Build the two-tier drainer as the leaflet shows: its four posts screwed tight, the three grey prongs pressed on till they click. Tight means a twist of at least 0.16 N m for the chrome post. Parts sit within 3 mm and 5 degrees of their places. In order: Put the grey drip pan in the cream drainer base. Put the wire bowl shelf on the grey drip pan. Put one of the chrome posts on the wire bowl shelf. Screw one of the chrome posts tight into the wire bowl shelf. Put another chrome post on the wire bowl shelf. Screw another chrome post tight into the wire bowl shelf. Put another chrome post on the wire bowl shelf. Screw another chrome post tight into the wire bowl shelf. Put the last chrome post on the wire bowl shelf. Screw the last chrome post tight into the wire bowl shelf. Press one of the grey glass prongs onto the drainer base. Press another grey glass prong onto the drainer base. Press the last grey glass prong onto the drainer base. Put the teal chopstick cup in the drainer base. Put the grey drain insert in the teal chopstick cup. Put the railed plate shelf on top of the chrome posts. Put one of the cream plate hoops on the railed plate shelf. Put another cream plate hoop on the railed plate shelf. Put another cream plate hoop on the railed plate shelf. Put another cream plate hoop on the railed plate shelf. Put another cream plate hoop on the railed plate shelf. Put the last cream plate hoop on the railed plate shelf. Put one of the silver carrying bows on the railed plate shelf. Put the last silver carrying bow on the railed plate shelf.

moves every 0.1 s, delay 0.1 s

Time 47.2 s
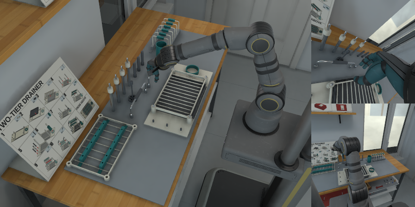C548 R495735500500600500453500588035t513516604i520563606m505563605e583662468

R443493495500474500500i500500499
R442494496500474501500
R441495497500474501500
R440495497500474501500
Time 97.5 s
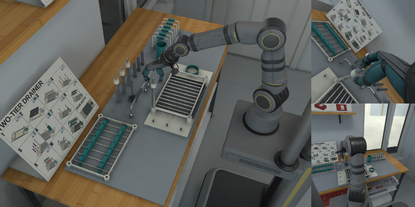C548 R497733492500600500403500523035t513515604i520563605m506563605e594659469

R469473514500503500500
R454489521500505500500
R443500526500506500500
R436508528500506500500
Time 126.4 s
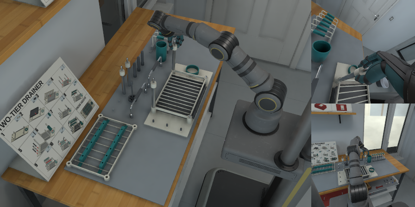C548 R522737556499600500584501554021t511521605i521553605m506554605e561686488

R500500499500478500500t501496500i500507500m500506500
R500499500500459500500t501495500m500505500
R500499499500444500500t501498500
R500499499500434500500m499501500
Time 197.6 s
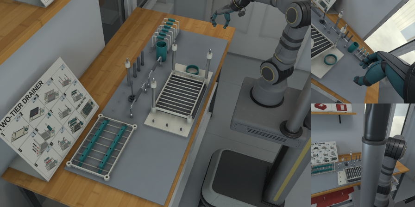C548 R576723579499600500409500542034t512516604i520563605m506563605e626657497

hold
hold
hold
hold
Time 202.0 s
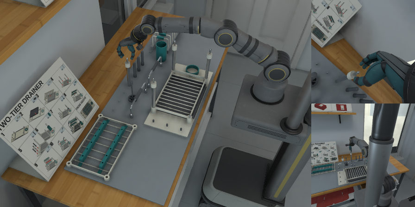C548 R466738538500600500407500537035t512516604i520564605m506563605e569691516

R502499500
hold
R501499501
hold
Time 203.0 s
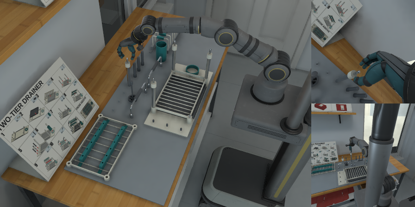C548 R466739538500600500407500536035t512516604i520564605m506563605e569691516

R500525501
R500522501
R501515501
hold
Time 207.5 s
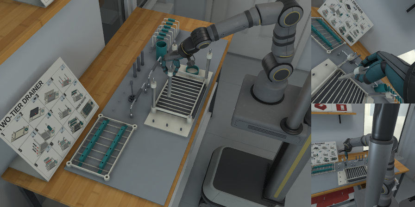C548 R516724495500600500407500536017t513523604i520553605m505551605e617657502

R548504459
R540507467
R529512476
R519516484
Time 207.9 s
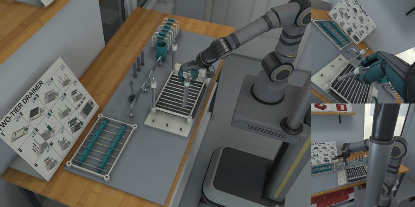C548 R531725483500600500407500536017t513523604i520553605m505551605e628657502

R510518491
R505519495
R502514499
hold
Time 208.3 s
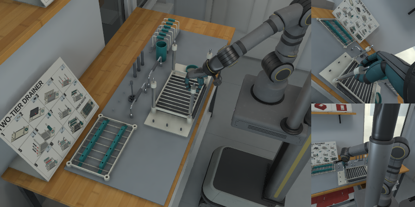C548 R537730478500600501407500536017t513523604i520553605m505551605e629657502

hold
hold
hold
hold
hold
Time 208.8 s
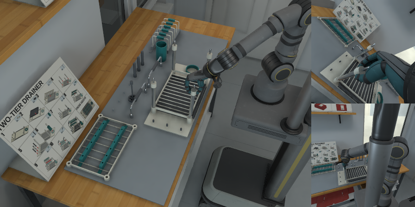C548 R537733477501600500407500536017t513523604i520553605m505551605e628657502

hold
hold
R499500501
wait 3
Rt500518494m500492496
R498500502
R498502503
R498503503
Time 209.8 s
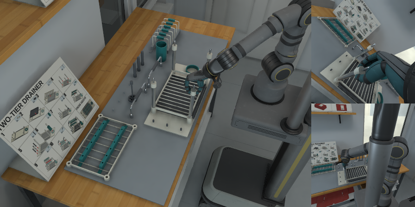C548 R537733477501600500407500536017t512523604i520553605m506552605e628657501

R499503502
R499504502
R499505501
R499507501
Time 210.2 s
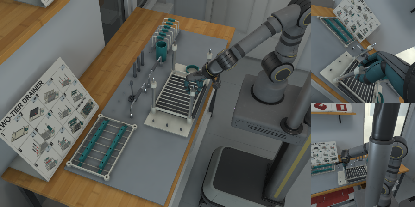C548 R536734478501600500407500536017t512523604i520553605m506552605e628657501

R499507500501500500500
R499508500
R499506500501500499500
R499504501
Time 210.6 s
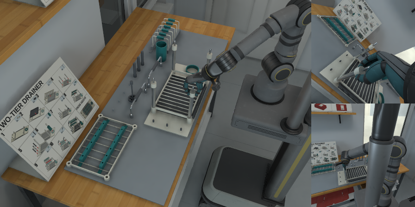C548 R536736478501600501407500536017t512523604i520553605m506552605e626657501

hold
R500499502500500500500
Rt503518494
hold
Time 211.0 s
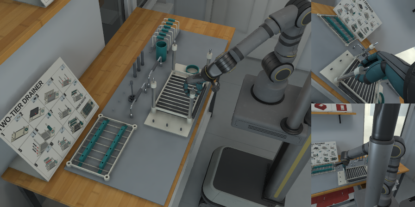C548 R536737477501600502407501536017t512523604i520553605m506552605e625657501

hold
R499500501
hold
R500500501499500500500
R500500500498500501500
R501500500498506501500
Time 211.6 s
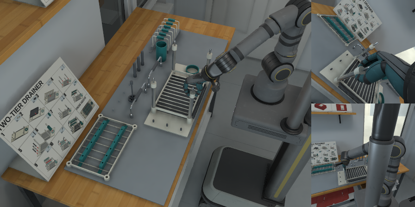C548 R536737477501600501407501536017t512523604i520553605m506552605e626657501

R500500500498517501500
R500500500499532501500
R500500500500546500500
R500500500500558500500
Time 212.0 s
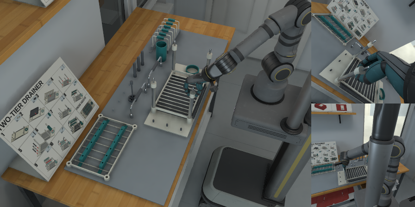C548 R536737477500600499412501547017t512523604i520553605m506552605e624657500

R499500500500565500500
R499500500500568500500
R499500500501570500500
R500500500501570499500
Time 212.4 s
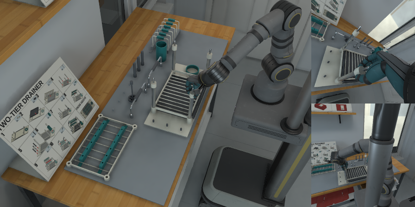C548 R536737477500600499448501586017t511523604i520553605m506552605e610659497

R500500500501570499500
R499500501501564499500t502509498i499496499m499495499
R499500501501555499500t500499500i500499500m500499500
R499500501501541499500i500501500m500501500
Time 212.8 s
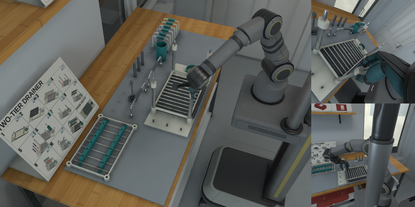C548 R537737477500600499526501597017t511523604i520553605m506553605e595665493

R499500501500526500500t501499500i500502500m500501500
R500500501500506500500t501499500i500503500m500502500
R500500501500486500500t501498500i500503500m500502500
R500499501500465500500t501495500i500505500m500507499
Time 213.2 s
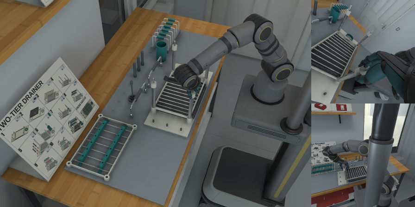C548 R536737477500600500557500582021t511521604i520555605m506555606e589669492

R500499501500447500500m500506499
R500499501500434500500t501498500i500503500
R501499501500426500500t501500500m500501500
R501499501500423501500
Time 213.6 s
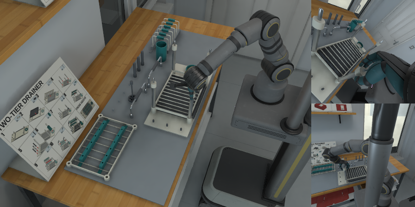C548 R536737477500600499525501597031t511517604i520560605m506561605e596664493

R501499501500422501500
R501499501500422501500
R501499501501422501500
R501499501501424501500
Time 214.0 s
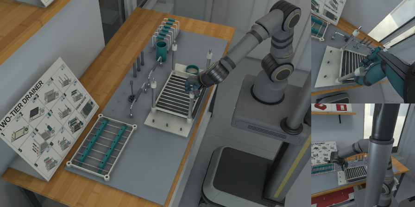C548 R536737477500600499440501580031t512518604i520561605m506561605e614658498

R501499501500429501500
R500498501499436501500
R498497502499443502500
R497497502499449502500
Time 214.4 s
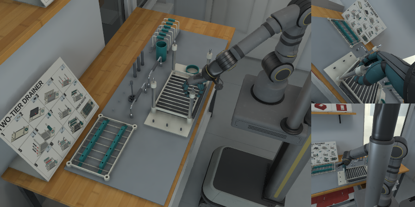C548 R537738477502600500401502516031t512518604i520561605m506561605e629657502

R497498502499453502500
R498499502499455502500
R498500502500455501500
R499500502500451501500
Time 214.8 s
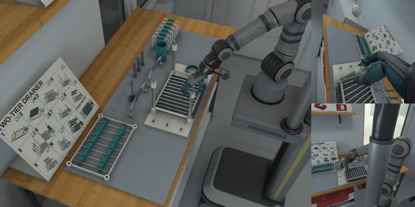C548 R537737477501600500406501466031t512518604i520561605m506561605e629657508

R499500501500446501500
R498499501499439501500
R498497500498432502500
R497497500498427502500
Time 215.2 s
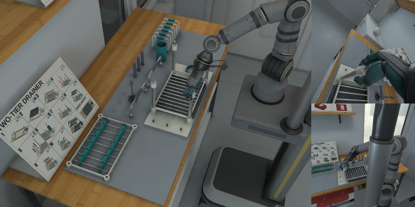C548 R537738478502600501436502423031t512518604i520561605m506561605e621657507

R498497500498423502500e436521445
R499499500498426501500t501504500i500495500m500495500
R500500501498435499500
R500501501499450499500t500504500i500494500m500495500
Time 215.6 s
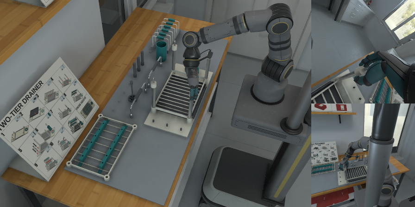C548 R536737477499600501507501400029t512518604i520560605m506560605e604661492

R501501502499468498500t500504500i500494500m500495500
Ri500496500m500495500
Rt500498500i500500499m500495500
R500500502500498500500t500505499i499496499m500498499
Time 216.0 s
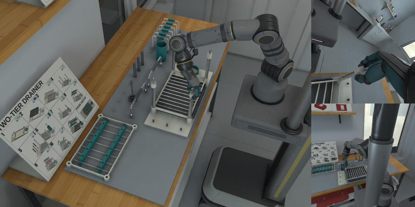C548 R536737477500600499549499413020t513522604i521554606m506554606e594667487

Rt501513497i498492498m500495497
Rt502519494i498490497m499492496
Rt501515495i499491497m499493497
Rt501514496
R500500501500506500500
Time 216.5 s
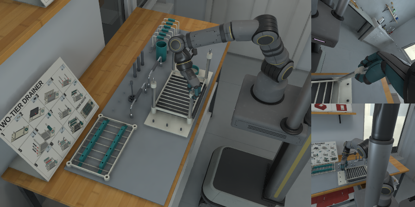C548 R536737477500600499550499413017t513524604i520553605m505554605e594667487

R500500501500519500500t501514496
R500500501500535500500
R500499501500552500500t501515495i498491497m500492497e538480518
R500499502500565500500t502516495
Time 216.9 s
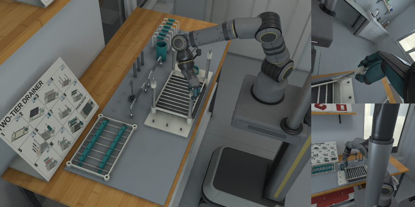C548 R536737477500600500532500405017t512524604i521553605m505554605e597665488

R500500502500573500500
R500500502499575499500
R500500502499572499500
R500500502499566500500
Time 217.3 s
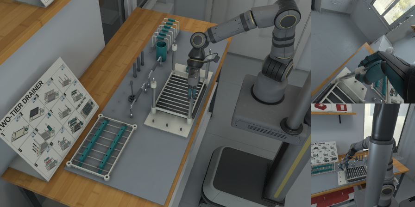C548 R537737477501600501460501409017t512524604i521553605m505554605e613658499

R500499501499559502500
R499499501499552503500
R499499501500547503500
R499499501500545502500
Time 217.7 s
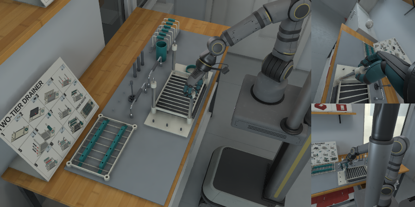C548 R537737477501600500414501449017t512525604i521553605m505554605e625657511

R499499501500545501500
R499500501500548500500
R500500501500553499500
R499500502500561500500
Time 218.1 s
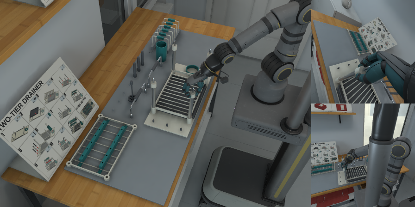C548 R537737477501600500400501494017t512525604i521553605m505554605e630657506

R499499502500568501500
R499499502501574501500
R499499502501578501500
R499499502501579501500
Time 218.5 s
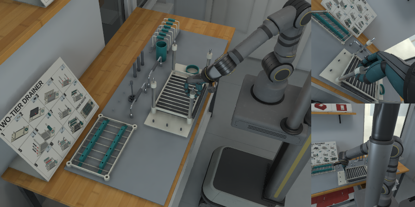C548 R537737477501600499419502559017t513524604i521553605m505554605e623657500

R500499502501579500500
R500499501501579500500
R500499501501579499500
R501499501501574499500t501509497i499495498m500495498
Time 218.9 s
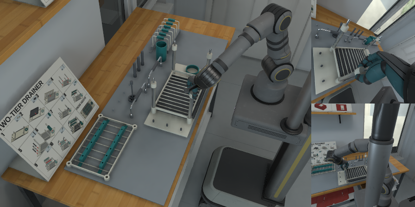C548 R536737477500600498488502599017t512524604i521553605m505553605e604661496

R501499501501565499500t500501500i500499500m500499500
R501499501501550499500t500499500i500501500m500501500
R500499501500532499500t501499500i500502500m500502500
R500500501500510499500t501499500i500503500m500502500
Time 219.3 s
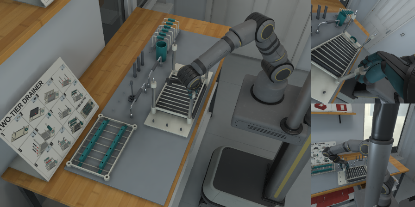C548 R536737477500600500551500586020t511522604i521554605m505555605e591668493

R500500501500488500500t501498500i500503500m500503500
R500500501500467500500t501496500i500506500m500505500
R500499501500448500500
R501499501500435500500t500498500i499503500
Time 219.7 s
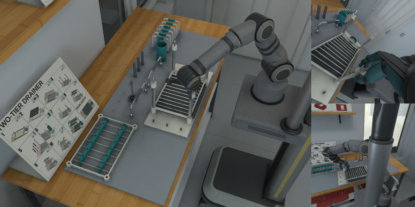C548 R536737477500600500542500591027t513519604i521559605m505559605e590668492

R501499501500427500500
R501499501500423501500
R501499501500422501500
R501499501500422501500
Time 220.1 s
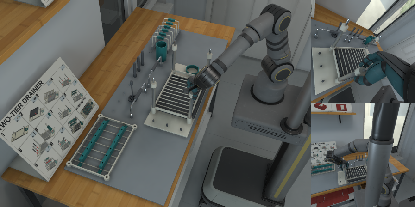C548 R536737477500600499469501595030t513518604i520560605m505561605e604661495

R501499501501422500500
R501499501501424501500
R501499502500428501500
R500498501499435502500
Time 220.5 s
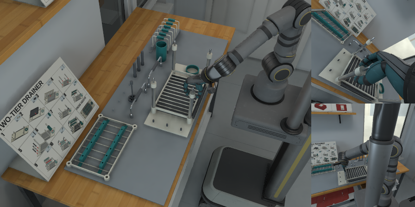C548 R537737477502600500410502543030t513518604i520560605m505561605e623657500

R498497502499442502500
R497497502499449503500
R497498502499453502500
R498499502499455502500
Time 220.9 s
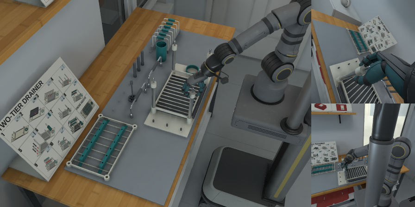C548 R537737477501600500401501490030t513518604i520560605m505561605e630657504

R498499502500455501500
R498500502500452501500
R498500501500446500500
R498499501499440501500
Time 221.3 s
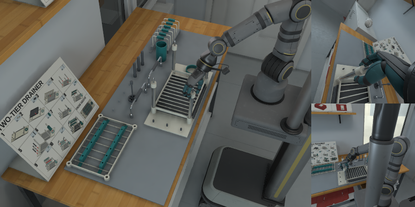C548 R537737477501600500416501446030t513518604i520560605m505561605e626657509

R498498500498432501500
R498497500498427502500e442512447
R498497500498424502500
R499498500498426501500t500505500i500496500m500495500
